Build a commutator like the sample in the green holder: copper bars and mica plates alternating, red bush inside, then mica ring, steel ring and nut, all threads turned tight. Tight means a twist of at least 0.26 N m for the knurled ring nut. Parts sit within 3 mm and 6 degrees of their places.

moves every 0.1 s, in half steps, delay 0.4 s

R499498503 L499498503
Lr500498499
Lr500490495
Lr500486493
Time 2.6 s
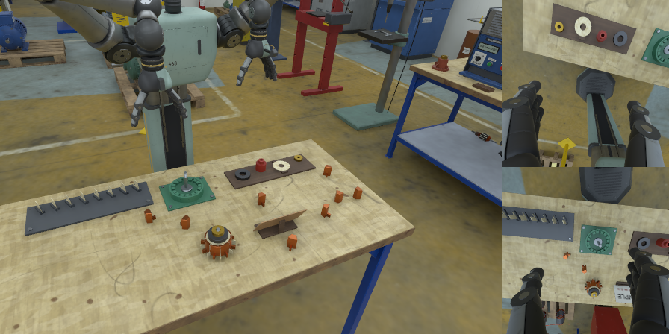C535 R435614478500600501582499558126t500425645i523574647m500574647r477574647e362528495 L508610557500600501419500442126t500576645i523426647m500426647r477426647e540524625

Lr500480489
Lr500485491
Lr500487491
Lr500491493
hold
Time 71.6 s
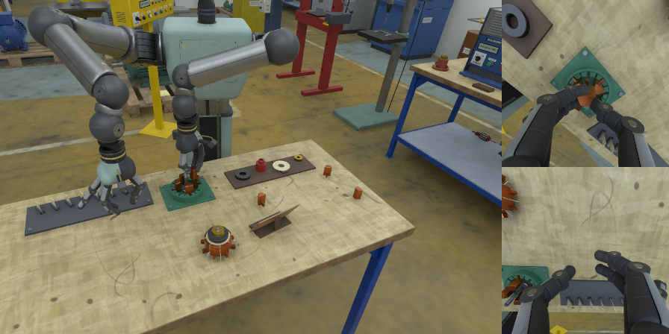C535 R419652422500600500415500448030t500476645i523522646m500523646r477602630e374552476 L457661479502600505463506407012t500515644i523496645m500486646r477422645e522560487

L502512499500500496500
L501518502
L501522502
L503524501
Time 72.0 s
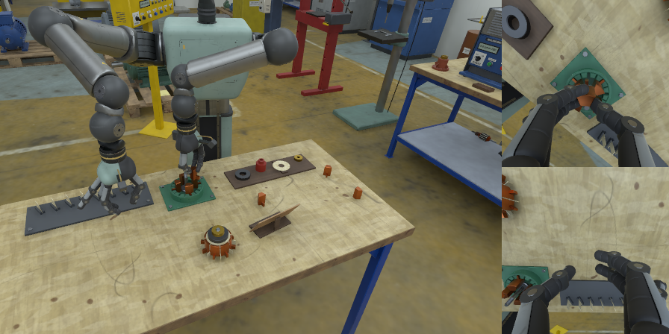C535 R419652422500600500415500448030t500476645i523522646m500523646r477602630e374552476 L457661479504600506463507407012t500515644i523496646m500486646r477422645e521560487

L504524503
L502520504
L501512502
L501506502
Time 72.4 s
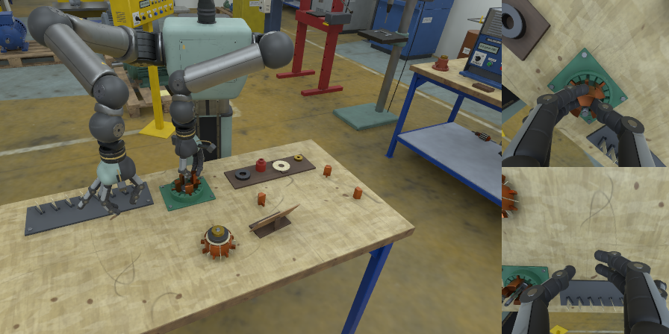C535 R419652422500600500415500448030t500476645i523522646m500523646r477602630e374552476 L457666478505600506463507407012t500515644i523496646m500486646r477422645e519563486

hold
hold
hold
L502500504t500493498i500501500m500510496
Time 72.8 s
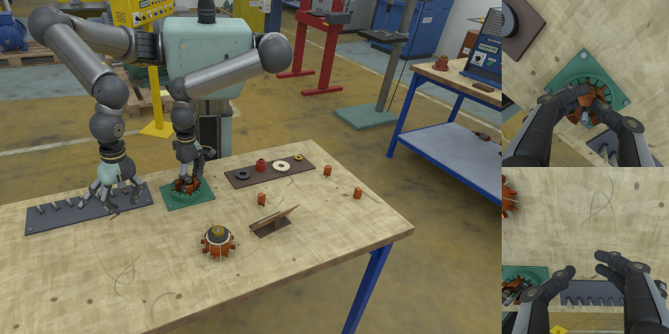C535 R419652422500600500415500448030t500476645i523522646m500523646r477602630e374552476 L457670478505600506463507407012t500515644i523496646m500486646r477422645e518565485

Lt500501500i500501500m500501500
Li500499500m500499500
hold
Lt500501500i500499500m500500499
L501496502i500499500m500500499
L501480502t500506500i500494499m500496499r500498499
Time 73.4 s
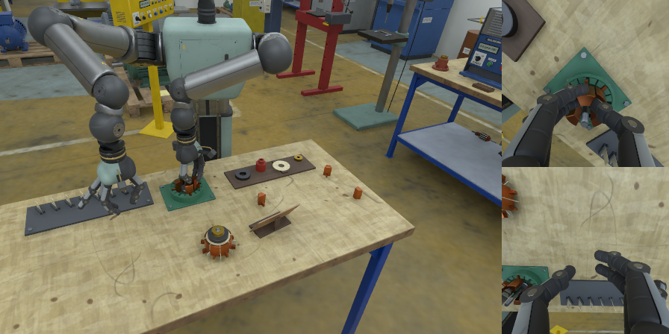C535 R419652422500600500415500448030t500476645i523522646m500523646r477602630e374552476 L457670479505600506463507407014t500516644i523495646m500485647r477422645e518566485

R502496504 L505462502t500511500i500485499m500492499r500488494
R507486505 L524444504500498500500t500508500i500484500m500494500r500486492e529460510
R516474510 L546432504500494500500i500488501r500486492
R537466522 L576442505498490501500t500500501m500500501r500487491
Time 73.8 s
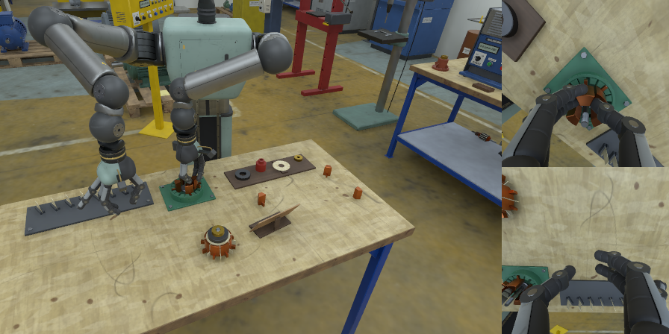C535 R419652422500600500415500448030t500476645i523522646m500523646r477602630e374552475 L457670479505600506463507407017t500517644i523494646m500483646r477422645e519565486

R559468534 L598462506498486501500i500498501r500490492
R584480546500498500500 L621482506498482501500r500493494e604468532
R605492556 L636492505497480499500t500499500r500496496e610466544
R615498564500498500500 L639496506497480499500r500497498e617482550
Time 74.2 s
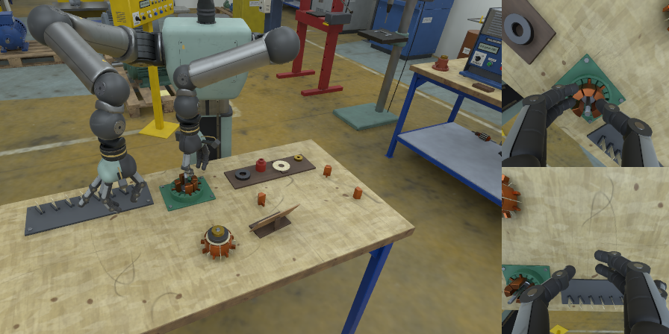C535 R422649423500600500415500448030t500476645i523522646m500523646r477602630e375550476 L463657479504600505466506406031t500525644i523479646m500477646r477407637e530556489

R622500568500498500500 L639498506500480500500e618500556
R622498568500498500500 L640500505500480500500e615506564
R621500566500498500500 L640500505497480499500e609510574
R621502566 L639498506497480499500e602512582
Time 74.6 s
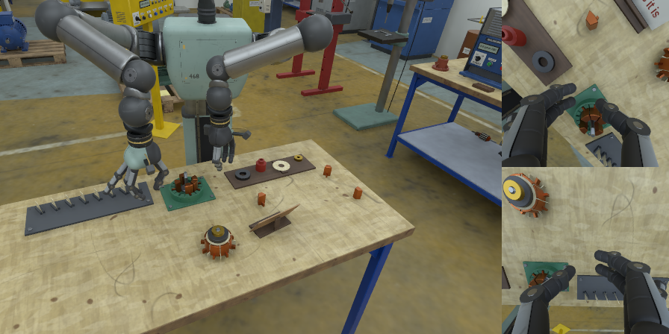C535 R441645433500600500415500447030t500476645i523522646m500523646r477602630e385547474 L490654480503600504479504402030t500524645i523477647m500478647r477399630e555550498

R619506567500498500500 L637498507497480499500e590518585
R618520565 L637498507497480499500e580522588
R615540564499498498500 L637498507499480498500e569524587
R617562563499498498500 L636498505499480498500e559528585
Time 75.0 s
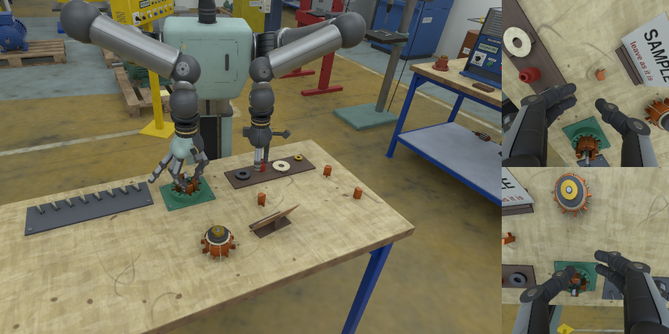C535 R468645448500600500416500445030t500476645i523522646m500523646r477602630e404547471 L520654481502600503494503400029t500524645i523477647m500478647r477397629e580552515

R611576560 L633498504497482499500e548530581
R595578554499498498500 L636502505497480499500e540534574
R574570542499498498500 L634510506499480498500
R546552527 L630528506499480498500
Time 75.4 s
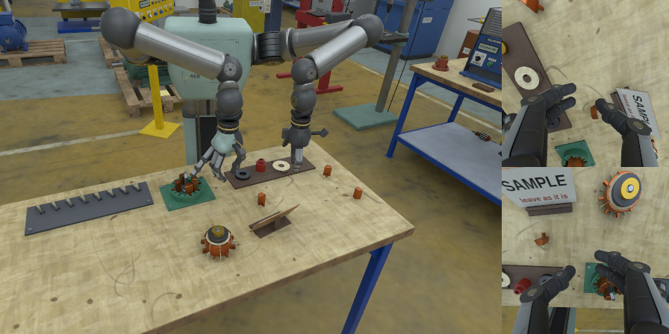C535 R494652462499600500417499444030t500476645i523522646m500523646r477602630e429554472 L551654483501600502509502400029t500524645i523477647m500478647r477397629e596558535

R523532516 L622546505499482498500
R507514505 L603558506499484498500
L580558504497488499500
L550542502496492497500
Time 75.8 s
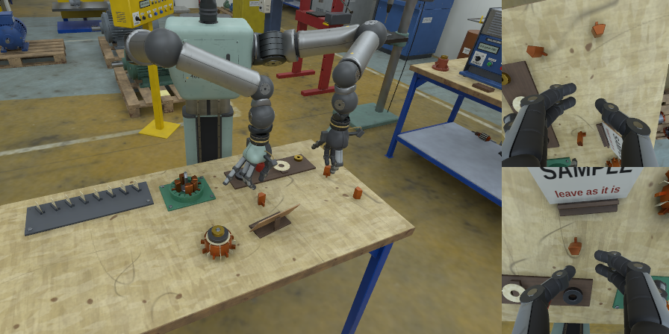C535 R514668473499600500418499443030t500476645i523522646m500523646r477602630e447565476 L581656484500600501524501403029t500524645i523477647m500478647r477397629e604566550

L527524500
L509510500
hold
hold
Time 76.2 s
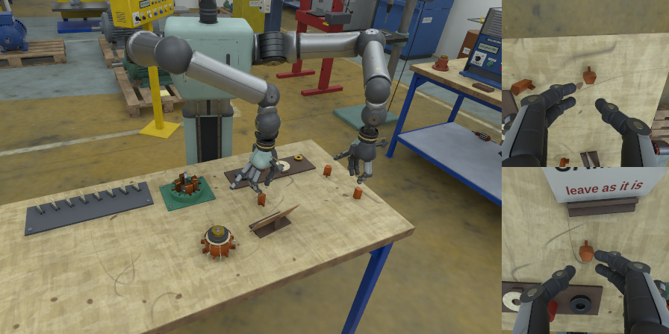C535 R516671474500600500417500444030t500476645i523522646m500523646r477602630e449566477 L600668485499600500533501406029t500524645i523477647m500478647r477397629e606572554

hold
hold
L496496502
R496498502 L493496499
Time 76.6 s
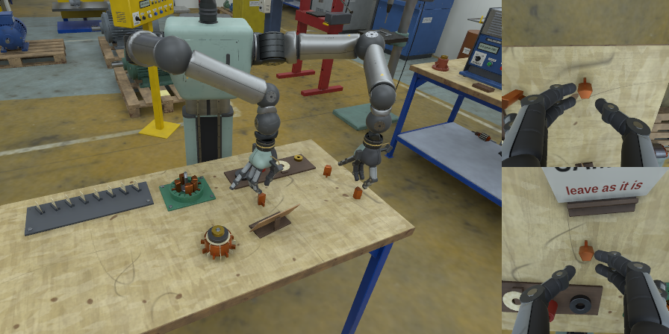C535 R516671474500600500418500443030t500476645i523522646m500523646r477602630e449566477 L604671485500600499535499406029t500524645i523477647m500478647r477397629e606573554

R494498501 L491496500
hold
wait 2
R497502504500504500500
R496508502500510500500
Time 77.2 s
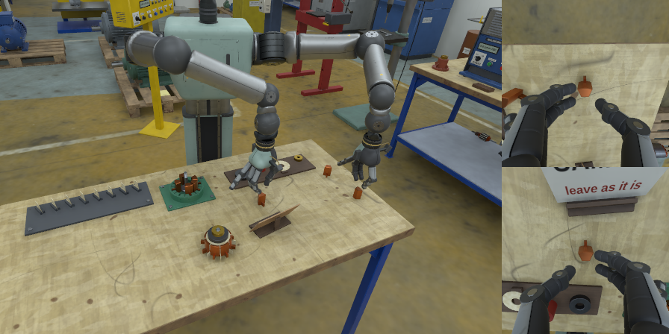C535 R516671474500600500417500444030t500476645i523522646m500523646r477602630e448566476 L603671484500600499535499406029t500524645i523477647m500478647r477397629e606573554

R496516500500510500500
R496524500500506500500
R496528502
R497526504t500501500i500499500m500499500
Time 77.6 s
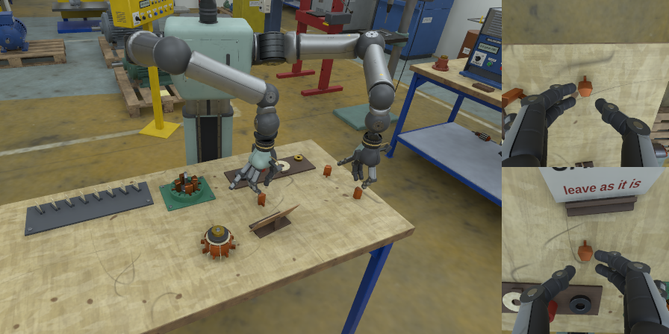C535 R516672474500600500416500446030t500476645i523522646m500523646r477602630e448567476 L603671485500600499535499406029t500524645i523477647m500478647r477397629e606573554

R497522504t500505500i500496500m500495500
R496514502
R498506501i500496500m500495500
R498502501t500504500i500496500m500495500
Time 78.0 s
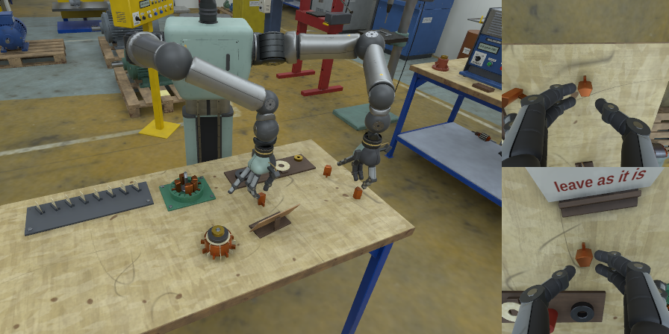C535 R516678474500600500414500449029t500476645i523522646m500523646r477602630e449571476 L603671484500600499535499406029t500524645i523477647m500478647r477397629e606573554

Rt500504500i500496500m500495500
Rt500504500i500496500m500495500
Rt500504500i500501500m500495500
Rt500499500i500501500m500498500
